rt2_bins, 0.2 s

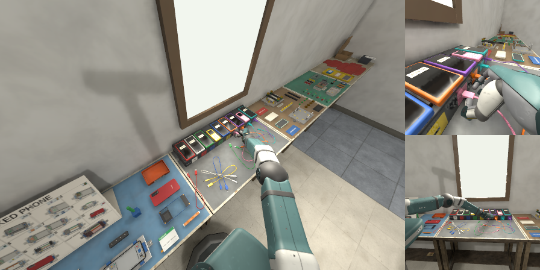R 624 604 28, -4 63 -77, 100 9 2, 15, tips 17 26 107, 17 68 108, 6 43 75. Base. Head 52 50. Camera -12 234 825, 40 51 -77, 79 -62 0

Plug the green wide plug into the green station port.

0 129 117 143 128 128 126 215 128 128 128 128 128 128 128 128 128 128 128 128 128 128
